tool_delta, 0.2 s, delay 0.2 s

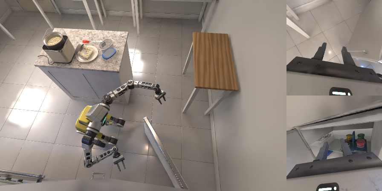R -271 1687 42, 44 0 -90, -90 0 -44, 40. L 168 1562 728, 38 82 -43, -75 0 -66, 50. Base. Camera 2204, -3 89 46, 100 4 0

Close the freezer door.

R501501500 L502501501 B473502410
